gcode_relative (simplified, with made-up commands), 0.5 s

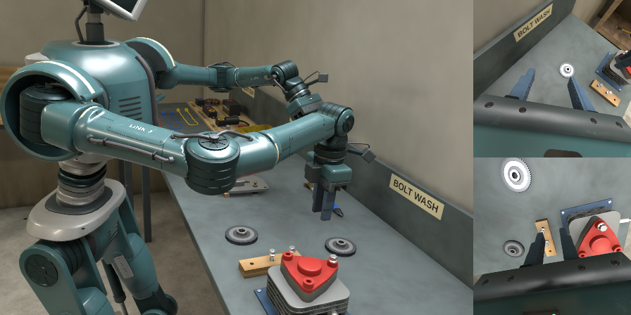R 554 -45 163, -1 0 -100, 49 -87 -1, 28. L 556 216 249, 61 -36 -70, -51 -86 -1, 60. Base. Camera 494 -891 606, -14 92 -37, 98 17 5

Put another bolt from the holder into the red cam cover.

T1 G91 G1 X-40.5 Y12.1 Z-52.2 A0.5 B0.1 C48.6 S27.6
